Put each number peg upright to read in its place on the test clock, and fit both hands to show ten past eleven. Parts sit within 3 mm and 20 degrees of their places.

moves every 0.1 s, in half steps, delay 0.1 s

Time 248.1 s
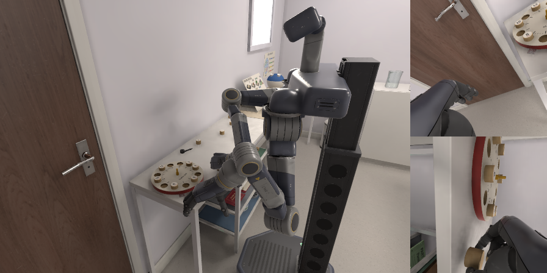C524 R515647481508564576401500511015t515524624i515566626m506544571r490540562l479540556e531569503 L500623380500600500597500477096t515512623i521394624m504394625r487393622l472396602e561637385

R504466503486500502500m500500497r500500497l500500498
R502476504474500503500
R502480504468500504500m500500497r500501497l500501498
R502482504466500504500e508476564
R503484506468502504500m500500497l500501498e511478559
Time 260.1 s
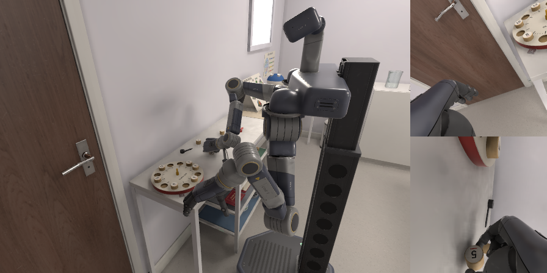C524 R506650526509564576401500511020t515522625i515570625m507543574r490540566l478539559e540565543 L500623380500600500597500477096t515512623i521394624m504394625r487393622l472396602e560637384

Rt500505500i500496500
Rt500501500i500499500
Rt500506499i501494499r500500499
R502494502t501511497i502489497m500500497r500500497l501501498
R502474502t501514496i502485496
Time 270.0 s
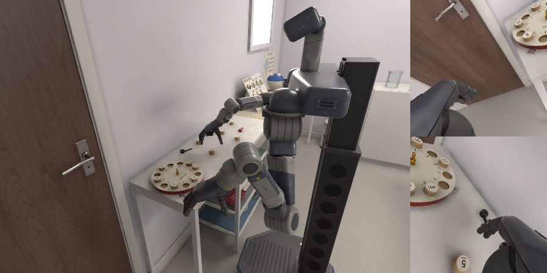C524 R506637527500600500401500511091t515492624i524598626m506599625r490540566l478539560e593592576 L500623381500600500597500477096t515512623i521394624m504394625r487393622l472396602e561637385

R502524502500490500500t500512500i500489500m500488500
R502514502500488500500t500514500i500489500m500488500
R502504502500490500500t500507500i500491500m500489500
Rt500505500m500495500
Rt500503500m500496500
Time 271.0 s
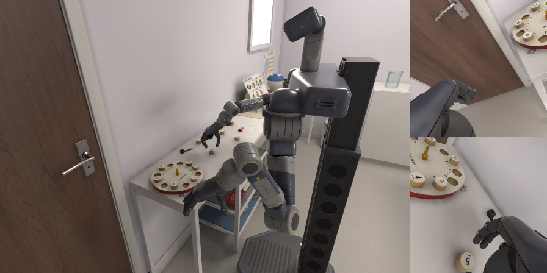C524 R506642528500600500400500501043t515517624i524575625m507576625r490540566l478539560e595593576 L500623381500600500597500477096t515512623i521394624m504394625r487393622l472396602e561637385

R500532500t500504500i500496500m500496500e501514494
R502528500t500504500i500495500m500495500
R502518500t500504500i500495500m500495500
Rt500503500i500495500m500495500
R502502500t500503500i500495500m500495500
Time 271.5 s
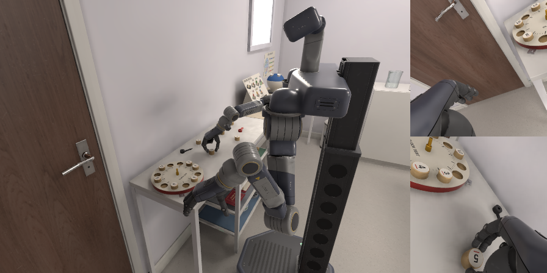C524 R506649528500600500400500500031t515523624i524568625m506569625r490540566l478539560e596596575 L500623381500600500597500477096t515512623i521394624m504394625r487393622l472396602e561637385

R502500500t500504500i500495500m500495500
Rt500499500i500499500m500495500
R502496500t500510498i499495498m500496498r500501499l501500499
R502484500t502524493i498489496m499491495r500500497l501500497
R502470498t503532489i498486495m499488494
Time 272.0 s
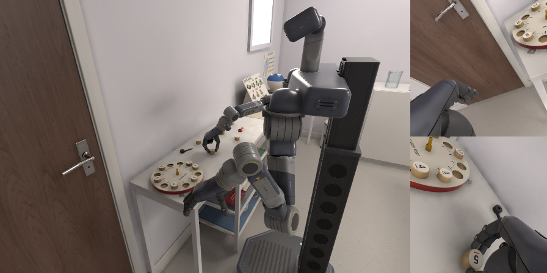C524 R506648528500600500400500500026t515523624i524565625m507564625r490540565l479539559e596596575 L500623381500600500597500477096t515512623i521394624m504394625r487393622l472396602e561637385

R502454496500498500500t502525493i499489497m499491496r500500497
R499442494500494500500t502524493i499488497m500490497r500500497l501501497
R496444482500482500500t502524492m500489496e483460512
R493456475500470500500t502525492i498487496r500500497e479460509
R492474469500464500500t502524492r500501497l500500498e480472504
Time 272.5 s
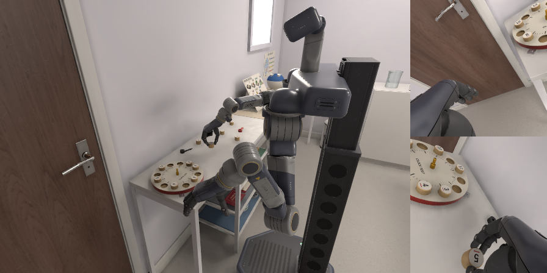C524 R505636525500600500400500491024t515526624i525565626m506565625r490540561l479540555e593589577 L500623381500600500597500477096t515512623i521394624m504394625r487393622l472396602e561637385

R490486469500462502500
R490494469500462502500r500501497l500500498
R492498467500464500500
R492498467500462500500
R492498467500462500500r500501499l500501499
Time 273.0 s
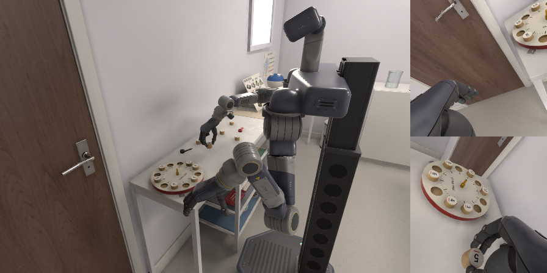C524 R502633516500600500410500456024t515526624i525565625m506565625r490541557l479540552e587585577 L500623381500600500597500477096t515512623i521394624m504394625r487393622l472396602e561637385

R492500467500462500500
R492500469498462500500
R492500469498462500500i497486495r499501499l500501499e466498488
R492498467500464500500e462500484
R490498467500464502500e461508480
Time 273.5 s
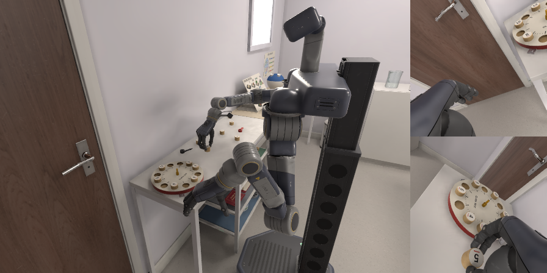C524 R499633507500600500434500425024t515526624i524565625m506564625r490542556l478542551e577585573 L500623381500600500597500477096t515512623i521394624m504394625r487393622l472396602e561637385

R492500467500462500500e459506479
R492500469500462500500t502526491r500501500
R490498469500462502500i498485495m500488495
R492500467500462500500t503527491
R492498467500462500500m499487495
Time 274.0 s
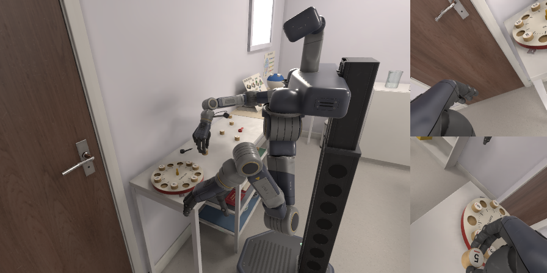C524 R496633498500600500465500406024t515526624i524565625m507564625r490543556l478542551e566587566 L500623381500600500597500477096t515512623i521394624m504394625r487393622l472396602e561637385

R492498469500462500500t503528490i497484495
R492498469500462500500e456492467
R492500469500464500500
R492500469500464502500t503529489m500487494
R492500467500462500500
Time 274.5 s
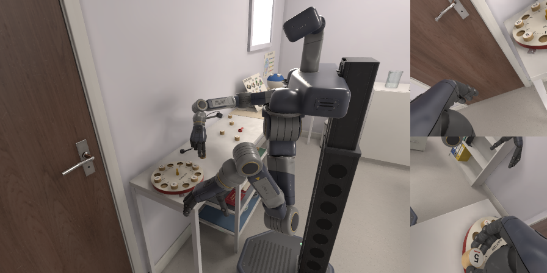C524 R493633489500600500500500400023t515526624i524565626m505564625r490543556l478542551e554586557 L500623380500600500597500477096t515512623i521394624m504394625r487393622l472396602e561637385

R492498467500462500500
R492498469500462500500t503530489i497482494m500486494
R492498469500462500500
R492500469500462502500e459482444
R492500469500464502500
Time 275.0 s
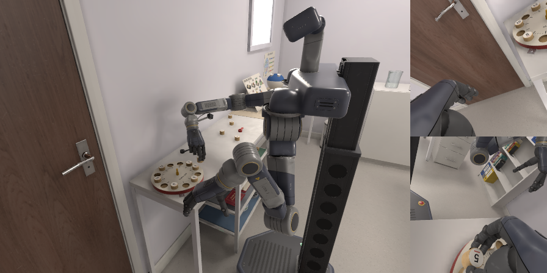C524 R491633480500600500536500407023t515526624i523565626m505564625r490543556l478542551e542583543 L500623380500600500597500477096t515512623i521394624m504394625r487393622l472396602e561637385

R492502469500464500500t503531488i498482493
R492506469500462500500t503532487m500485493
R492518471500466500500i498481493
R495530474500470500500
R498538486502482502500
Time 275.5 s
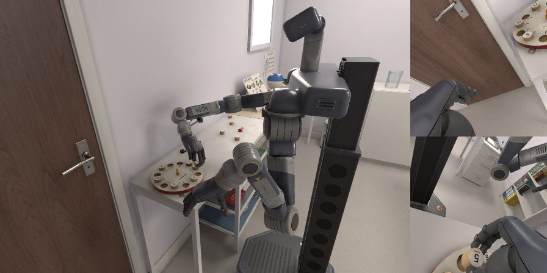C524 R488637471501600500564499423023t515526624i524565625m506564625r490543556l478542551e535582524 L500623380500600500597500477096t515512623i521394624m504394625r487393622l472396602e561637385

R502538496502494502500
R502524502
hold
hold
hold
R504500500498498500500
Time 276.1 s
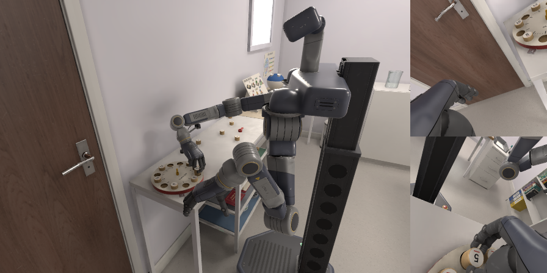C524 R488643471500600501566501425023t515526624i525565625m506564625r490543556l478542551e534584521 L500623380500600500597500477096t515512623i521394624m504394625r487393622l472396602e561637385

R504504500
R504508498500498500500
R504510500
R504510500
R502510502
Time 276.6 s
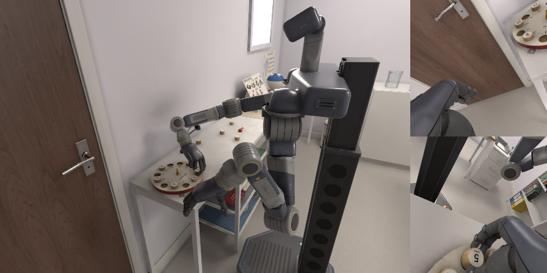C524 R488645470500600500567500426023t515526624i525565625m506564625r490543556l478542551e534585520 L500623380500600500597500477096t515512623i521394624m504394625r487393622l472396602e561637385

R502510502
R502512502
R502512502
R502514502
R502516502
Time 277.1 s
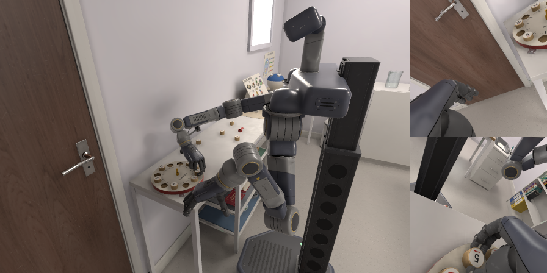C524 R488646470500600500567500426023t515526624i525564625m506564625r490543556l478542551e534585519 L500623380500600500597500477096t515512623i521394624m504394625r487393622l472396602e561637385

R502516502
R504516502
R504518502
R502520502
R502522502m500487495
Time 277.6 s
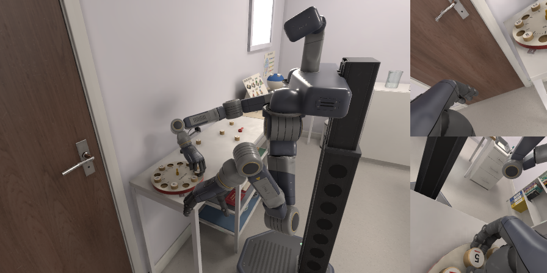C524 R488647470500600500567500426023t515526624i525564625m506563624r490543556l478542551e534586519 L500623380500600500597500477096t515512623i521394624m504394625r487393622l472396602e561637385

R502500502500500500500t504533487i496484494m500486494
hold
hold
hold
hold
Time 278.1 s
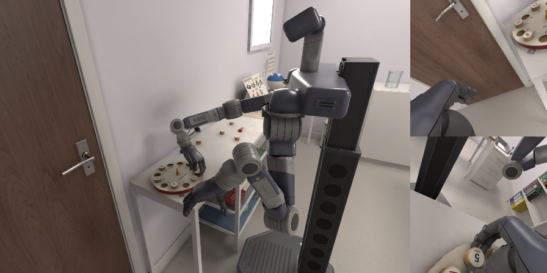C524 R488647470500600500568500426023t515526624i524565625m506564624r490543556l478542551e534586519 L500623380500600500597500477096t515512623i521394624m504394625r487393622l472396602e561637385

hold
R502500502t503527491i498486496m500488495
R502498502502500500500t501511498i499495499m500495499
Rt500499500i500501500m500501500
R504494502t500498500i500502500m500502500
R504482502t500497500i500503500m500503500
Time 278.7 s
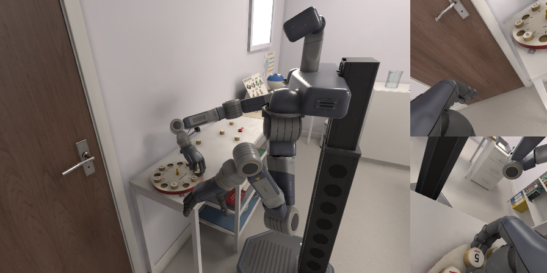C524 R488647470500600501568500426027t515524624i524566625m506565625r490543556l478542551e534586519 L500623380500600500597500477096t515512623i521394624m504394625r487393622l472396602e561637385

R504466503t500497500i500504500m500504500
R509452511500506502500t500491500i500510500m500511500r500500503l500499501
R515446522500514502500t500493500r500499504l501498505
R527458543500524500500m501507500r500496505l500498504e526498583
R538474562498532498500t500499500r500498506l501499506e545508603
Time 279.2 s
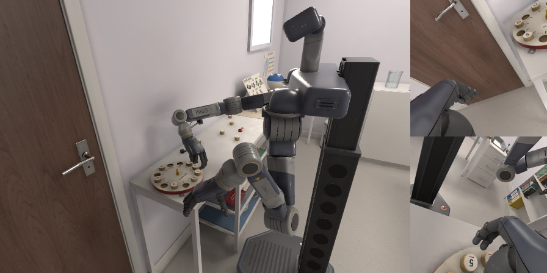C524 R490636474499600501562501422045t515516624i524576625m506576625r490542559l478540553e536584527 L500623380500600500597500477096t515512623i521394624m504394625r487393622l472396602e561637385

R545486569498536498500r500500504e557518604
R545492569500536500500r500501504l501500504e564522593
R544496567500536500500r500500502l500500502e569518584
R544498567500536500500
R545498569500536500500r500499501
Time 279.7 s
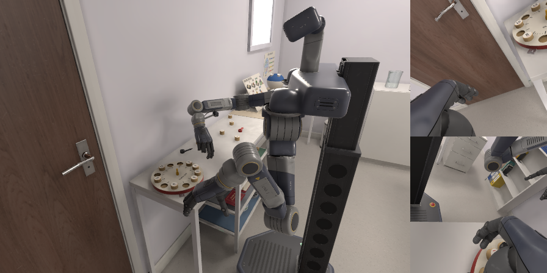C524 R501634492500600501532501405046t515516624i524577625m507577625r490541565l479540559e551588554 L500623380500600500597500477096t515512623i521394624m504394625r487393622l472396602e561637385

R545500569500536500500
R542500567500536500500e585514552
R542500567500536498500e586510546
R543498569500536500500e587510538
R543498569500536500500e590510531
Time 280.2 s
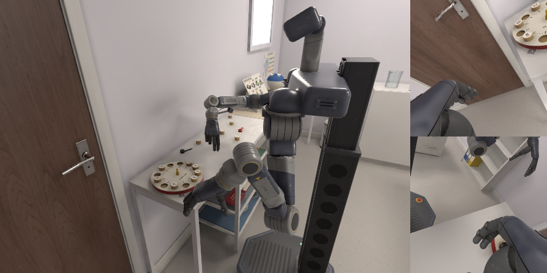C524 R512634511500600500498500400046t515516624i524577625m507577625r490540566l478540559e575592570 L500623381500600500597500477096t515512623i521394624m504394625r487393622l472396602e561637385

R544500567500536500500e591510523
R544500567500536500500t500501500e590510515
R542498567500536500500e588508510
R542498567500536500500
R542500567500536500500
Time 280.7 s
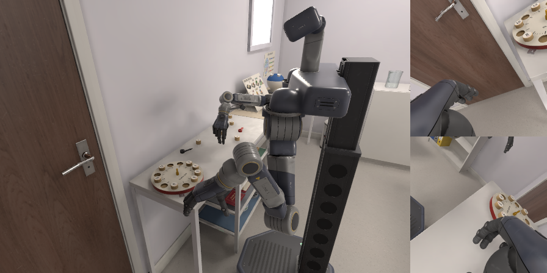C524 R525633532499600500460500408046t515516624i524577625m507577625r490540566l478540559e605596576 L500623381500600500597500477096t515512623i521394624m504394625r487393622l472396602e561637385

R542500567500536498500
R542500567500536498500e577500489
R542498567502536500500e575498485
R542498567502536500500e570502481
R542500565500536500500e564504478
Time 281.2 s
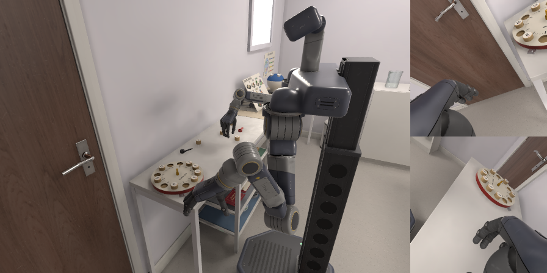C524 R535633549500600500434500425045t515516624i524577625m507577625r490540566l478540559e623597573 L500623381500600500597500477096t515512623i521394624m504394625r487393622l472396602e561637385

R542502567500536500500e559504475
R542506567500536500500e555504473
R538514562500534500500
R533522552502530500500
R524528535502520500500
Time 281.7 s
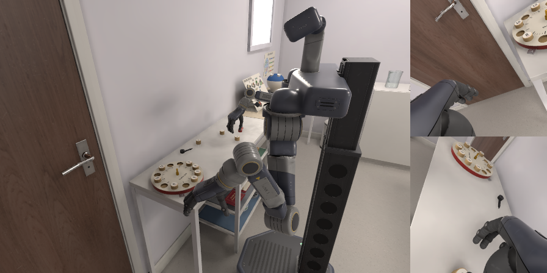C524 R546636567500600500413500451045t515516624i524577625m507577625r490540566l478540559e639599566 L500623381500600500597500477096t515512623i521394624m504394625r487393622l472396602e561637384

R515530520500510500500
R507518509500504500500
hold
hold
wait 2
R500516496t500504500i499496500m500496500
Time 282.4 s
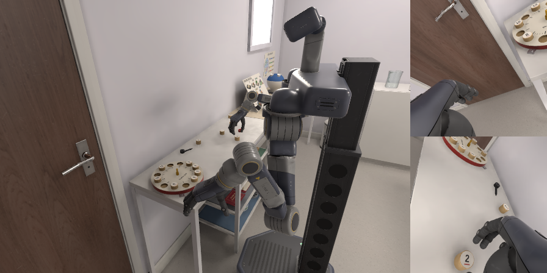C524 R549641571500600500409500458045t515516624i524577625m507577625r490540566l478540559e643602562 L500623381500600500597500477096t515512623i521394624m504394625r487393622l472396602e560637384

R498530496t500505500i499495500
R500534496i500495500m500496500e499510492
R500530498t500504500i500495500m500496500
R502520500500502500500t500503500i500495500m500496500
R502508498t500503500i500495500m500496500
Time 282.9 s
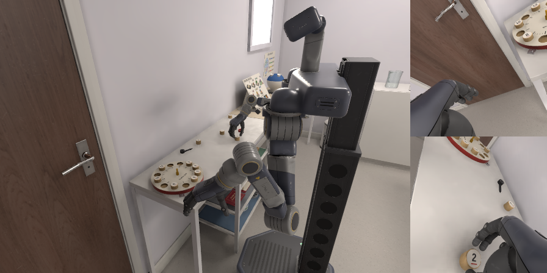C524 R548648571500600500409500458036t515521624i524572625m507572625r490540566l478540559e642605560 L500623381500600500597500477096t515512623i521394624m504394625r487393622l472396602e561637385

R502500498500500500500t500503500i500495500m500496500
Rt500503500i500495500m500496500
Rt500499500i500499500m500496500
R502496500m500496500
R502486500m500495500
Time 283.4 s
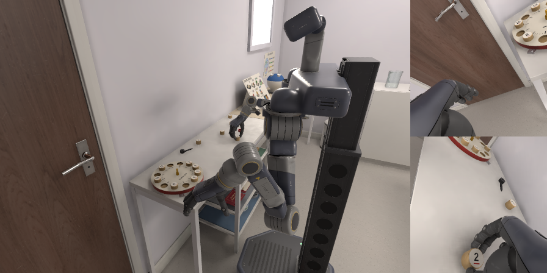C524 R548649571500600500409500458028t515523624i524566626m506566625r490540566l478540559e642605560 L500623381500600500597500477096t515512623i521394624m504394625r487393622l472396602e561637385

R500472498t501508499i499495499m500498499
R497454494500502500500t502522495i499489497m499494497r500500498l501500498
R491442489500504500500t503528492i498487496m499491495r500500497
R470444471500514500500t502525492l501500497e489476524
R450454452500524500500t502525493i498486496m500489496r500500497e477478527
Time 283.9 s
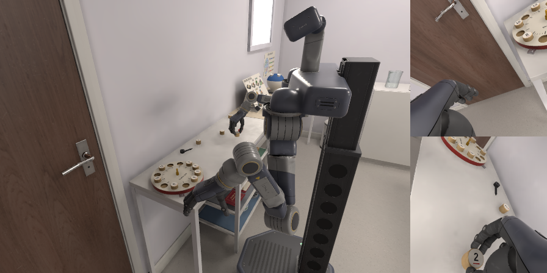C524 R547640570500600500409500459024t515525624i524565625m506564625r490540564l479540558e642602562 L500623381500600500597500477096t515512623i521394624m504394625r487393622l472396602e561637385

R434470437500532500500r500500497l501500498
R423484431500536500500l500500498
R421494429500536502500t503526491i498485495m499488495r500500497l500500498
R421498429500536502500l500500498
R423498427498538500500t503529489i497484494m499486494r500501497l500501498
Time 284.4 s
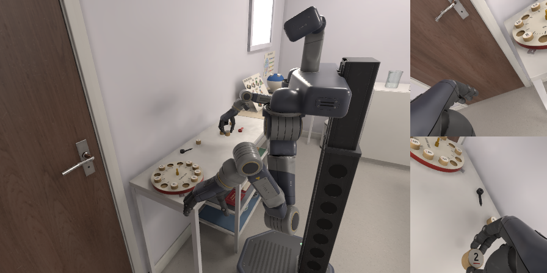C524 R529633554500600501401501487024t514525624i524564626m506564625r490540561l479540554e629599570 L500623381500600500597500477096t515512623i521394624m504394625r487393622l472396602e561637385

R423498427500538500500t504532488i496482494m500484493l500501498
R421498429500538502500t504530489i497483494m500485494r500501498l500501498e371506503
R421498429500538502500t504532488i497482493m500485493r500501498e366504490
R421500429500538502500t503525492i498486495m500488495l500501499e362502474
R423500427500538502500i497486495r499501499e362498458
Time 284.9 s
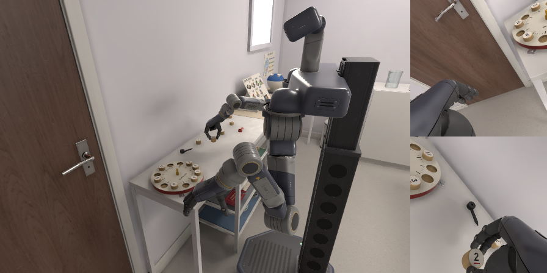C524 R507633534501600500402500522023t514526624i525564625m506564625r490541557l478541551e595602572 L500623381500600500597500477096t515512623i521394624m504394625r487393622l472396602e561637385

R423498427500538500500t503524493m500489496r499502499e367492446
R423498427500538500500t503524492e373486435
R423500427500536502500t503526491m500488495e384482423
R421500427500536502500t503524492m500489495e395480414
R421502429500536502500t503526492m500488495e404476403
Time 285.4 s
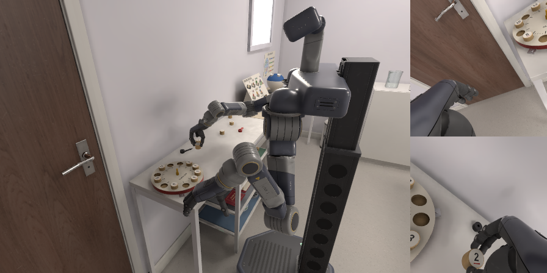C524 R485633515501600500416500555024t514525624i524564625m506564625r490543556l478542551e560599556 L500623380500600500597500477096t515512623i521394624m504394625r487393622l472396602e561637385

R425506428500536502500e417476395
R434516437500532502500t504529489i497484494m500487494e435482399
R448530450500524500500t504533488i497482494m500485494e455488411
R470538471500514500500t504534487i497482493m500484493
R491538491500506502500
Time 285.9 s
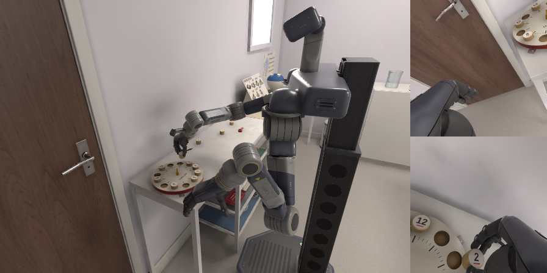C524 R465637497501600500437500578023t514525624i524564625m506564625r490543556l478542551e540594529 L500623380500600500597500477096t515512623i521394624m504394625r487393622l472396602e561637385

R502524502t504531489i497483494m499486494
Rt503524493i498487496m499489496
hold
R502500500t503525492
hold
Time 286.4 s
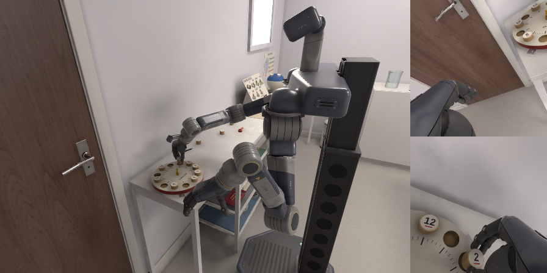C524 R464642496500600501439500579024t514525624i524564625m506564625r490543556l478542551e540595526 L500623380500600500597500477096t515512623i521394624m504394625r487393622l472396602e561637385

R502502502498504500500
R502506502498508500500
R502508500500506500500
R502508500
R502508502
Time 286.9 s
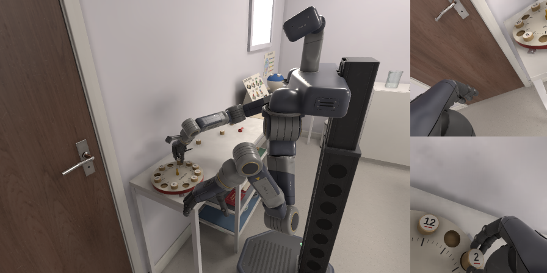C524 R463644496500600500442500582024t514525624i524564626m506564625r490543556l478542551e539596525 L500623380500600500597500477096t515512623i521394624m504394625r487393622l472396602e561637385

R502508502
R504510502t503526492i497485495m500488495
R502510502t504529490i497483494m500486494
R502510502t504532488i496482493m500485493
R504512502t504534487i496481493m499484493
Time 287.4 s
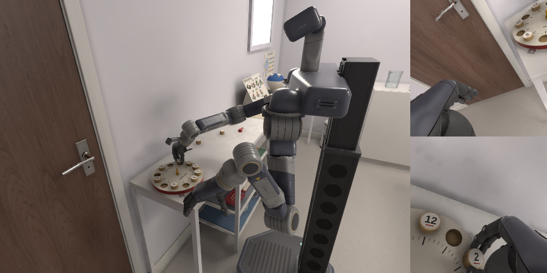C524 R463646496500600500442500582023t515525624i524564625m506564625r490543556l478542551e540596525 L500623380500600500597500477096t515512623i521394624m504394625r487393622l472396602e561637385

R504514502
R504514502
R504516502
R504518503
R504522503
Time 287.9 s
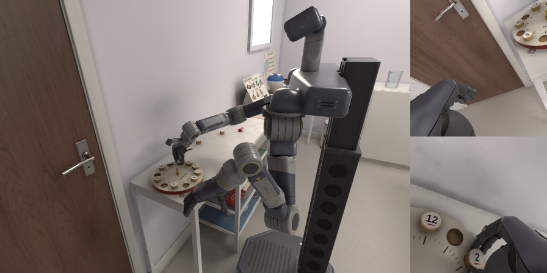C524 R463646496499600500442499582023t514526624i523564625m505564625r490543556l478542551e540597525 L500623380499600500597500477096t515512623i521394624m504394625r487393622l472396602e561637385

R502524502
R504524502
R500500502500500500500i499483494
R502500502
R502502502500500500500
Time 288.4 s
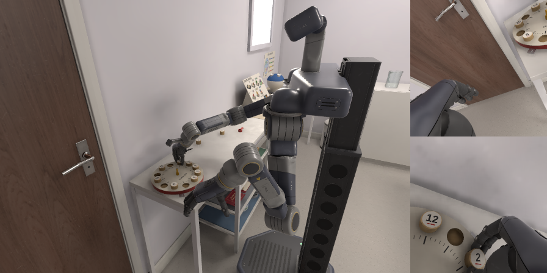C524 R463647496499600500442499582023t514525624i523563625m505564625r490543556l478542551e540597524 L500623380500600500597500477096t515512623i521394624m504394625r487393622l472396602e561637385

hold
hold
hold
R504500502500500498500t503528490i497487495m500488495
Rt501511497i499495498m500495498
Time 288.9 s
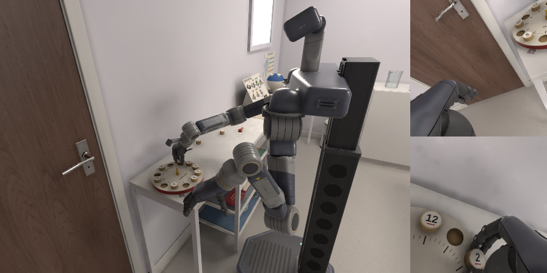C524 R463647496500600500442500582023t514525624i525563625m505564625r490543556l478542551e540597524 L500623380500600500597500477096t515512623i521394624m504394625r487393622l472396602e561637385

R502498502t500499500i500501500m500501500
R502494502t500498500i500502500m500502500
R502482502t500497500i500503500m500503500
R504466503t500497500i500504500m500504500
R510452513t500491500i499512500m500511500r500499502l500499501
